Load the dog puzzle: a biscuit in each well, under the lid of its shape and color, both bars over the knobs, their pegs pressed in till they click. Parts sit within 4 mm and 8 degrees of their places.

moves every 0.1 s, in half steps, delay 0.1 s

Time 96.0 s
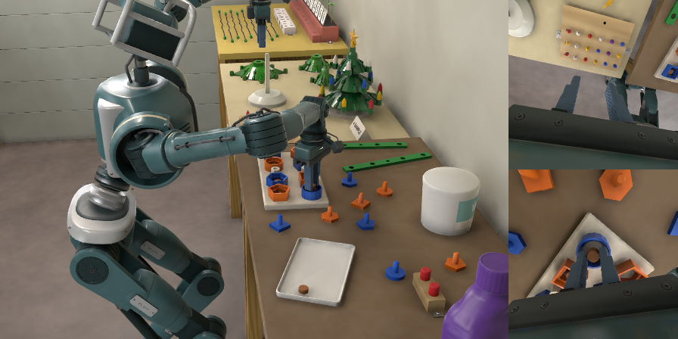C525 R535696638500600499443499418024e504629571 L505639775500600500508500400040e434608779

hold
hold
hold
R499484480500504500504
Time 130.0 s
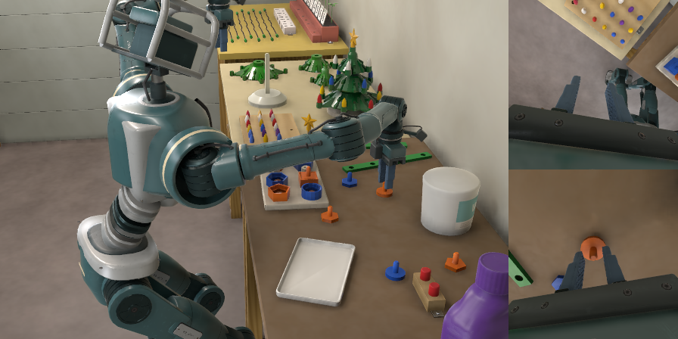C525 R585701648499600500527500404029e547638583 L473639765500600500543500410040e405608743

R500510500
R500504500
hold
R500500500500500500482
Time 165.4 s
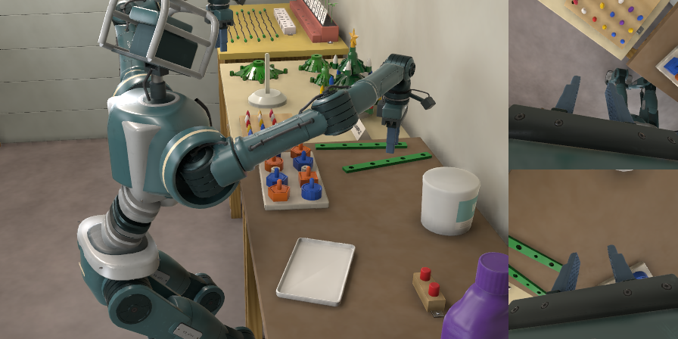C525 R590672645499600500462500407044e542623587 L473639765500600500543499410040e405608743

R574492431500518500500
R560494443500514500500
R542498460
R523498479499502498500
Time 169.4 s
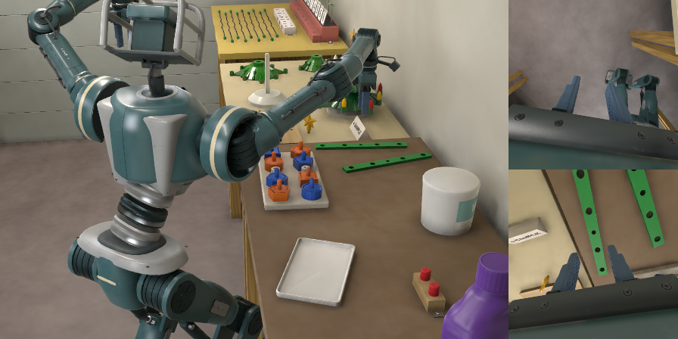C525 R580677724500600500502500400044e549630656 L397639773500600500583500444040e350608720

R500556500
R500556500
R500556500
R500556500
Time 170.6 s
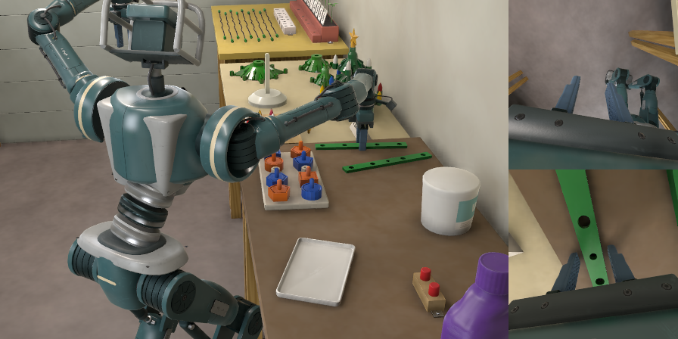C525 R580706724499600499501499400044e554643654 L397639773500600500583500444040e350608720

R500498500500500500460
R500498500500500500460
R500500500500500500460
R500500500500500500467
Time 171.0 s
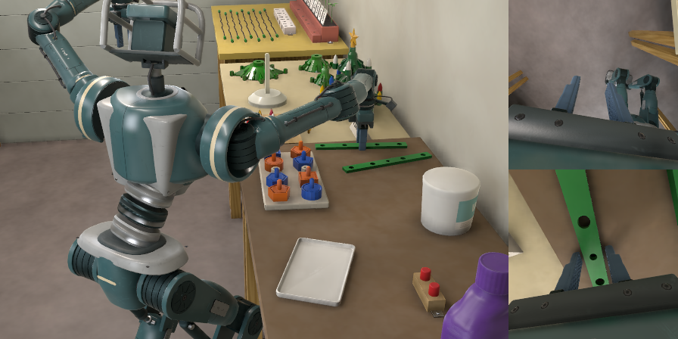C525 R580706724499600499501499400033e554643654 L397639773500600500583500444040e350608720

hold
hold
R500496500
R495476496500494500500
R491454491500486500500
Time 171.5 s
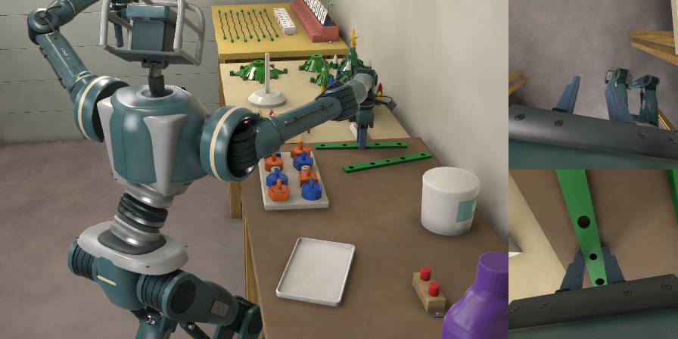C525 R580706724499600499501499400028e554643654 L397639773500600500583500444040e350608720

R483440482500476500500
R477440474500468500500e512456459
R471444468500462500500e513456452
R467448463500462500500
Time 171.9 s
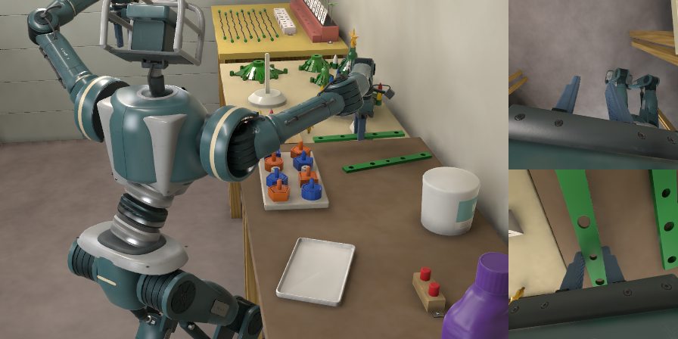C525 R577695720500600499517500401028e556636648 L397639773500600500583499444040e350608720

R465454460498462501500
R464458458499462503500
R460462455501460502500
R459466454500462500500
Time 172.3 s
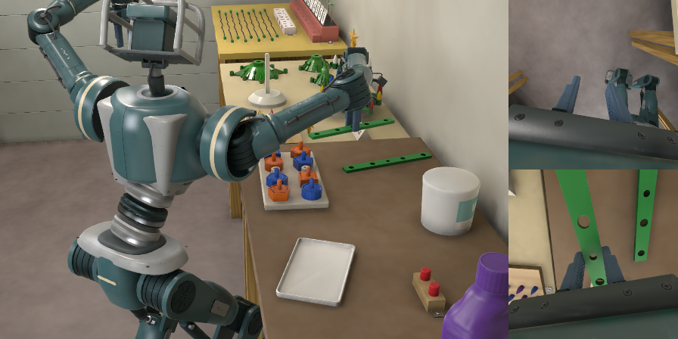C525 R571686712500600499544500410028e559629638 L397639773500600500583499444040e350608720

R458470452500462500500
R457474453498462501500
R456476451498462501500
R455480449498462501500e504492452
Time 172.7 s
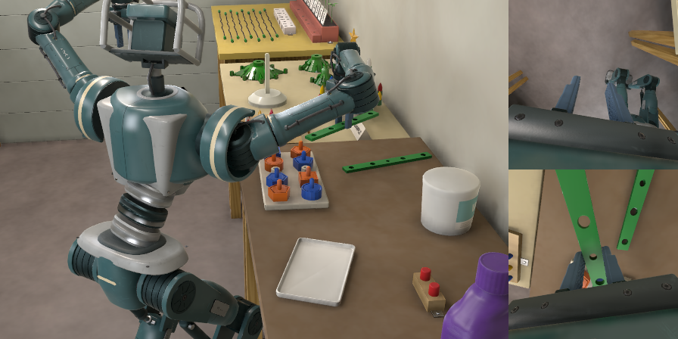C525 R562679702500600500567500426028e561627626 L397639773500600500583499444040e350608720

R455484449500462500500e504496452
R455486449500462500500e502496453
R456490447498462501500
R454496448498462501500
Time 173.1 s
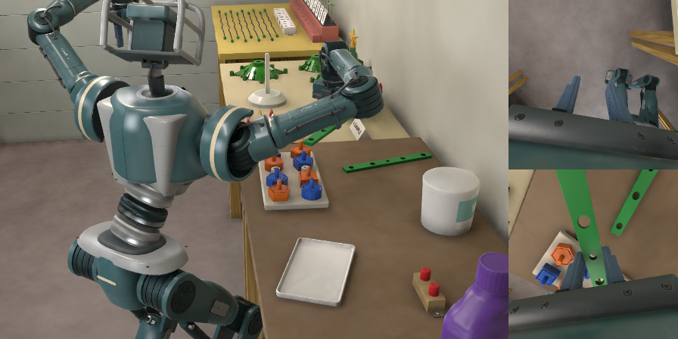C525 R553676691501600500585499447028e562626616 L397639773500600500583499444040e350608720

R454500448498462501500
R454504448500462500500
R455510449501462502500
R456520451498462501500
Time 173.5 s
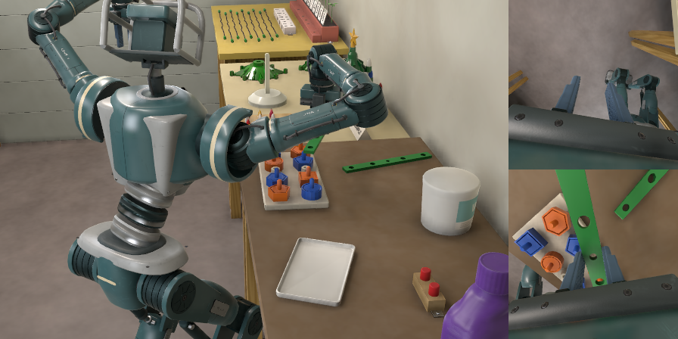C525 R544675680501600499596499472028e563628608 L397639773500600500583499444040e350608720

R459532454498462501500e501514468
R464540458500464500500
R475542470500474500500
R487542484498486501500
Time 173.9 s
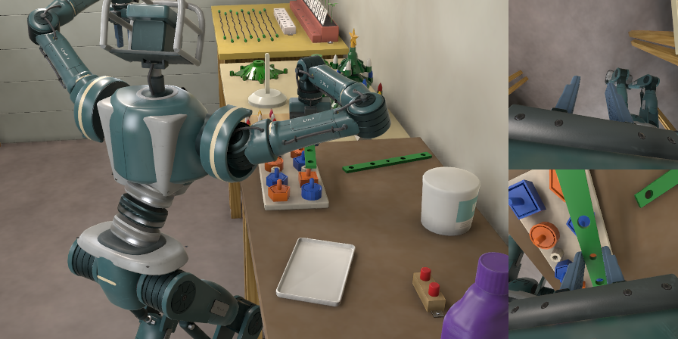C525 R535681670501600500600499499028e564631601 L397639773500600500583499444040e350608720

R495528496
R497510499500498500500
hold
hold
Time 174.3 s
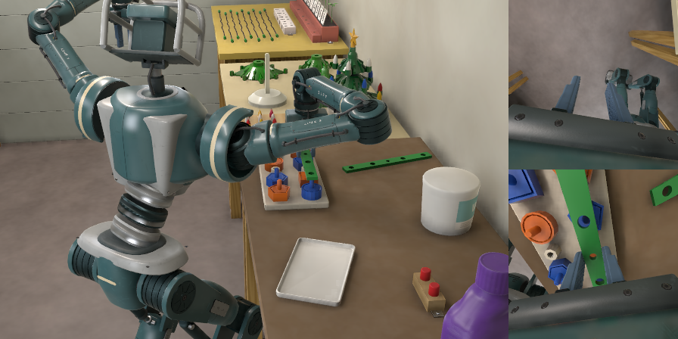C525 R534687668500600499600500506028e564634600 L397639773500600500583500444040e350608720

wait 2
R502500499
hold
R502500499
hold
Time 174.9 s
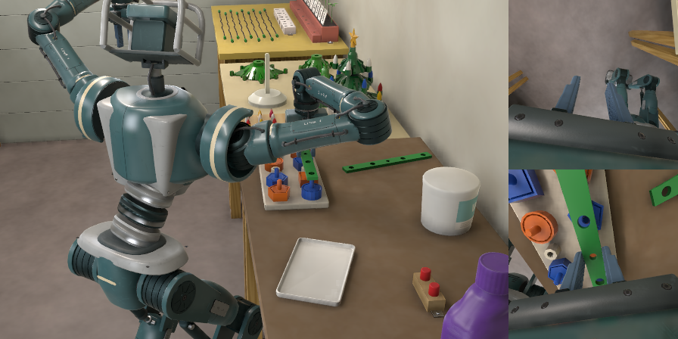C525 R534687668501600499600499506028e564634599 L397639773500600500583500444040e350608720

hold
R502512499498500501500
R502522499
R502528499498500501500
R500526500
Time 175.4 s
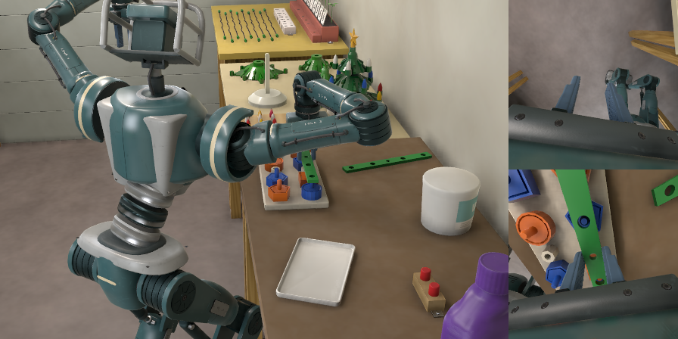C525 R534690668500600498600500506028e564635600 L397639773500600500583500444040e350608720

R500524500
R500520500500500500510
R500512500
hold
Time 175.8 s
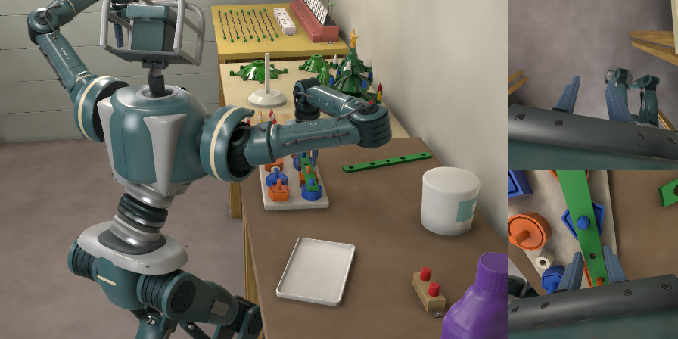C525 R534695668500600498600500506036e565637600 L397639773500600500583500444040e350608720

hold
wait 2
R508480502500504500500
R520464508500512500506
R538462516500522500500
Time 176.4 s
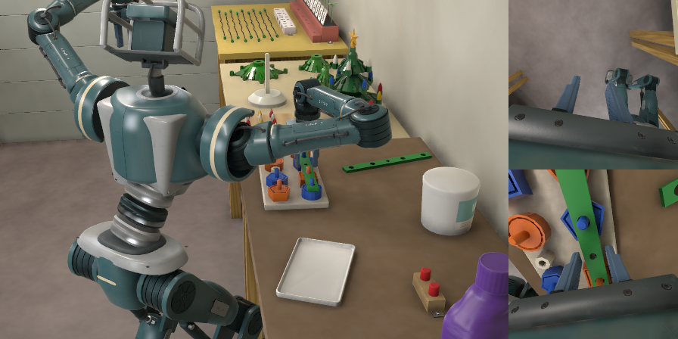C525 R535694668500600498600500505038e565637600 L397639773500600500583500444040e350608720

R554472521500532500500e496486502
R563482525500536500500
R564486527500538500500
R564494527500538500500
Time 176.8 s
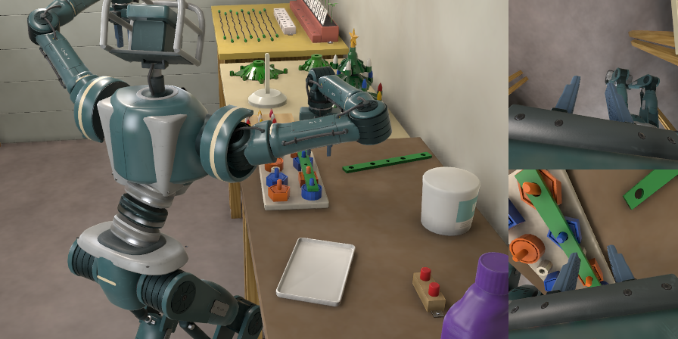C525 R545687672499600498599500484044e564634600 L397639773500600500583499444040e350608720

R565496524502538499500
R565500524501538497500
R565500524499538498500
R564504527500538500500
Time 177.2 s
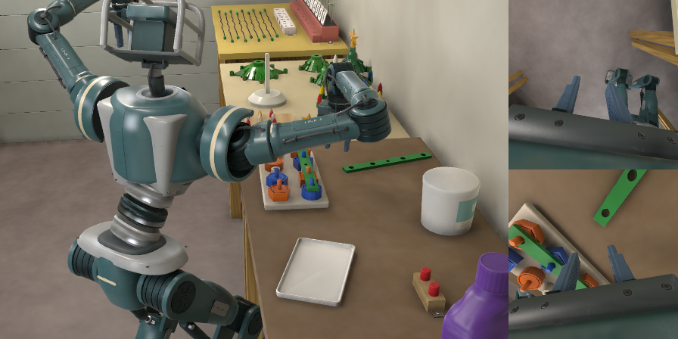C525 R558686678499600499591500458044e565634603 L397639773500600500583500444040e350608720

R566506526502538499500
R566508526501536497500e500492530
R563510525499538498500
R563510525502538499500
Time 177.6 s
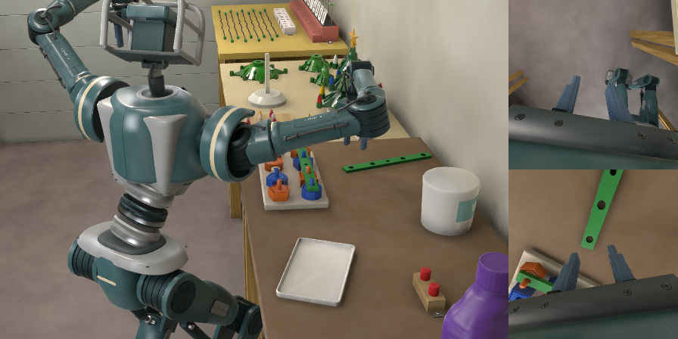C525 R571688683499600499576500435044e565634609 L397639773500600500583500444040e350608720

R563514525502538499500
R563518525502538499500
R561522524499536498500
R560526523499536498500
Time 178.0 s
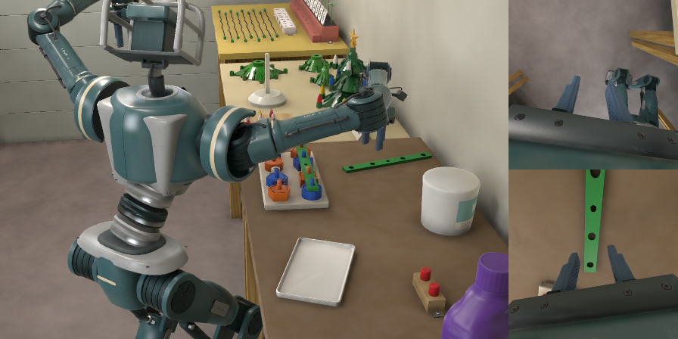C525 R584690689499600500556500417044e565634616 L397639773500600500583500444040e350608720

R557530522499534498500
R541536517502524499500
R523538508502514499500
R510524502
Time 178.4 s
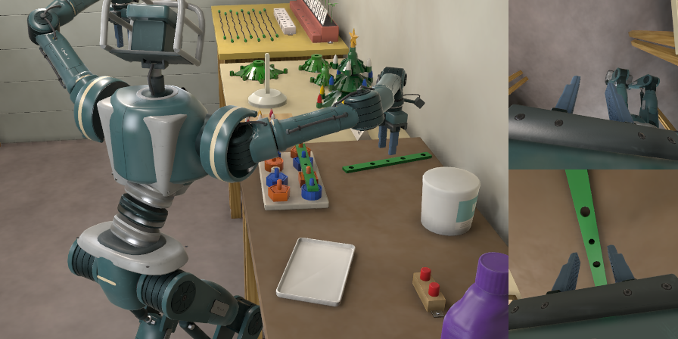C525 R595697693499600499535500406044e565637625 L397639773500600500583500444040e350608720

hold
hold
hold
R500500500
R500502500
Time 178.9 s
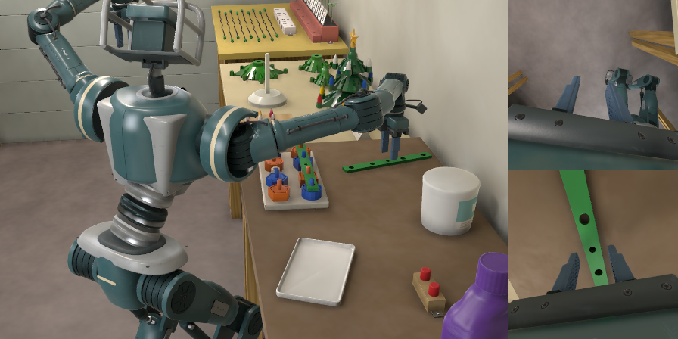C525 R596700694499600500533500406044e565639626 L397639773500600500583500444040e350608720

R498516501
R496530502499500498500
R498534501
R500526500
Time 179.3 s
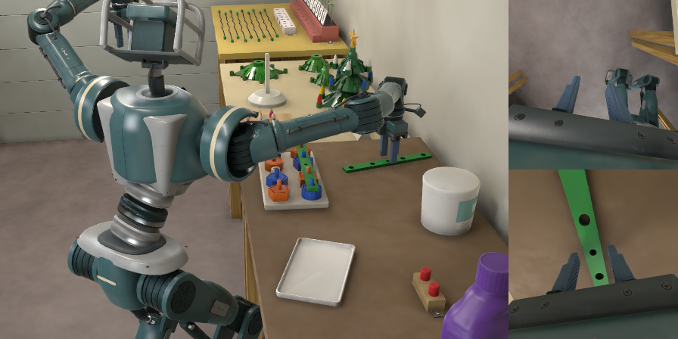C525 R596704694500600499533500406044e565640626 L397639773500600500583500444040e350608720

hold
R500504500
hold
R500500500500500500460
R500500500500500500460
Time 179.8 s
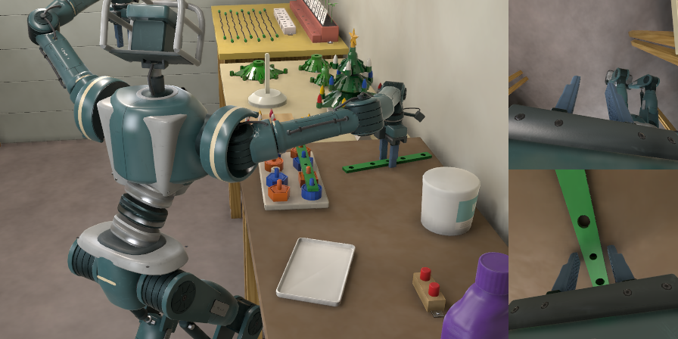C525 R596706694500600499533499406044e565641626 L397639773500600500583500444040e350608720

R500500500500500500460
hold
hold
hold
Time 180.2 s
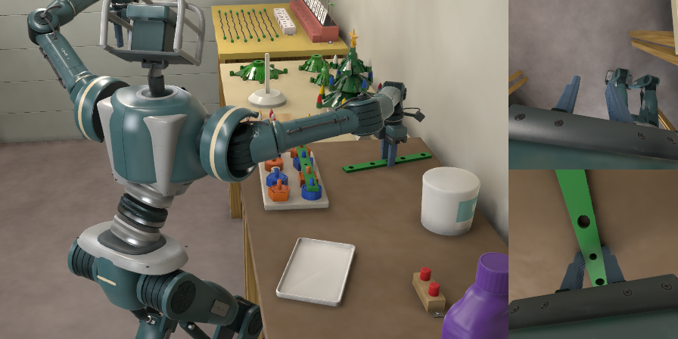C525 R596706694500600499533499406028e565641626 L397639773500600500583500444040e350608720

R495490498500498500500
R486468496500494500500e499480489
R466450491500484500500e498468474
R441444484500472500500
R426450476499466503500
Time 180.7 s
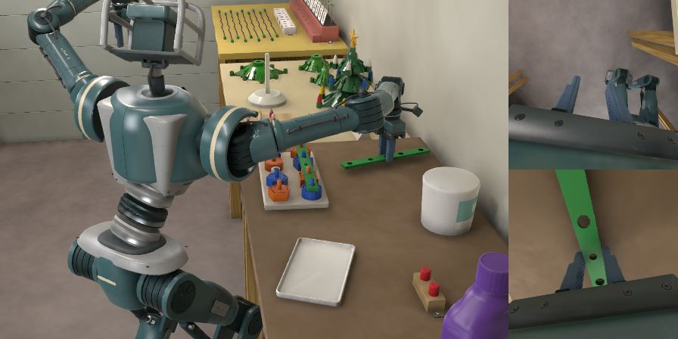C525 R593701693500600500538500407028e565638623 L397639773500600500583500444040e350608720

R421454474499462503500
R419460475498462501500
R414462475500462500500
R413466474501460502500
